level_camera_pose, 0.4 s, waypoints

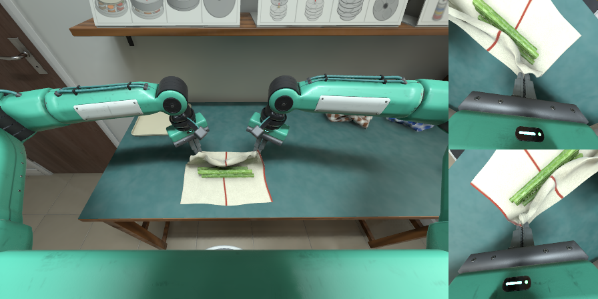R 115 419 349, -14 99 0, -88 -12 46, 3. L -92 417 346, 15 99 2, -87 14 -48, 2. Base. Head 0 50. Camera 1290, 0 77 64, 100 0 0
R529605337486599500412488546003 L477604336515599502413514452002 B500500500 E500500

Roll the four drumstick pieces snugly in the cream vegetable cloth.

R529607345491600500404491528004 L476607344510599501405510469000 E500499
